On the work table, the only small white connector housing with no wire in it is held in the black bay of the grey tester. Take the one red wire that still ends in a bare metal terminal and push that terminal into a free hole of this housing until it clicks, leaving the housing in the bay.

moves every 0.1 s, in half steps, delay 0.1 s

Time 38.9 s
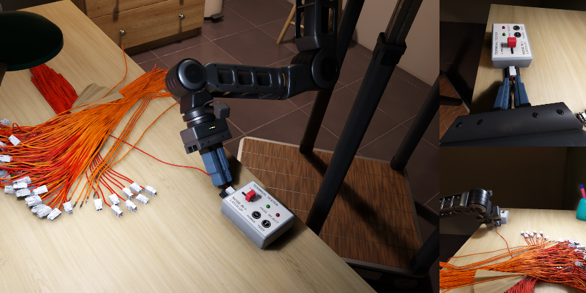C544 R520671398541566437430479432011e575646475

hold
hold
hold
R502496502503500503500
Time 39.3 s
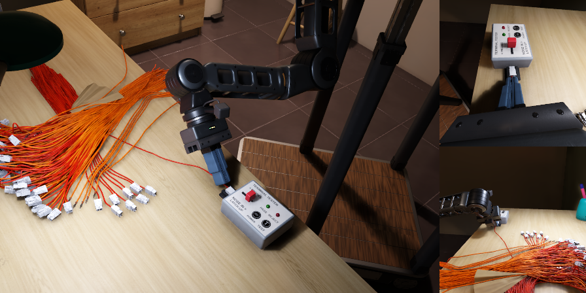C544 R520671398541567438430479432001e575646475

R501496504505502505500
hold
R502496502
hold
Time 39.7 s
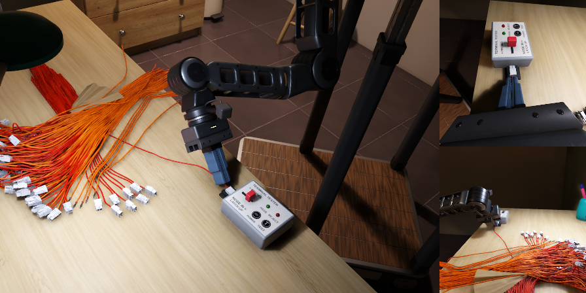C544 R520670398539569439430479432001e575646476

hold
R504496499507504506500
R507494497513506513500
R507490497520504519500
R504490499524500522500
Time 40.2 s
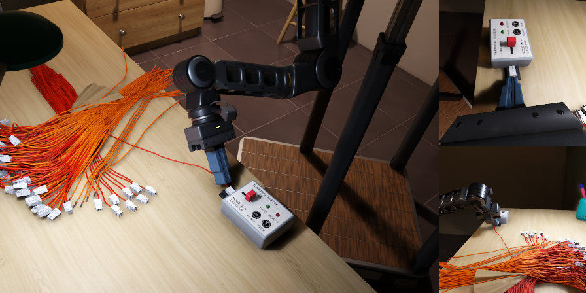C544 R520670398531577444430479432001e576646476

R504488499524500522500
R504488499522500521500
R504486499520500519500
R504488499520500519500
